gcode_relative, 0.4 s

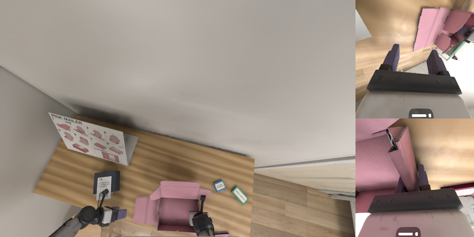R 16 -108 23, 0 0 -100, -5 -100 0, 18. L 37 305 68, -4 -64 -76, -4 -76 65, 65. Base. Head 0 69. Camera 216 0 977, 36 0 -93, 0 -100 0

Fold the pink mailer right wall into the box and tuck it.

T1 G91 G1 X-0.8 Y1.3 Z2.0
